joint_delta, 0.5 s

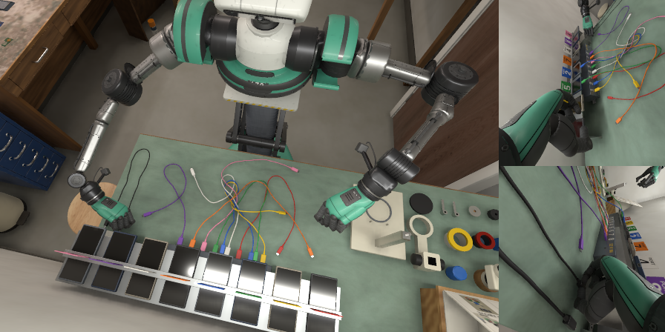R joints 49 54 -49 55 122 -59 -131, 592 -393 2, 58 5 -82, -2 100 4, 0, tips 17 35 106, 18 57 108, 7 44 69, -10 40 61, -21 39 55. L joints 93 84 -81 118 97 -53 -40, 483 281 230, 33 15 -93, -42 91 0, 14, tips 17 -26 106, 17 -68 108, 6 -44 75, -10 -40 66, -21 -39 60. Torso joints 264. Base. Camera 672 90 909, -41 -9 -91, -20 98 0

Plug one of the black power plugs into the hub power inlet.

R528596466683480530651499t501505498i501494497m500500495r500501496l500501497 L501500501500500499500501t499501500i500500500m500500499r500500499l500499499 B500500500
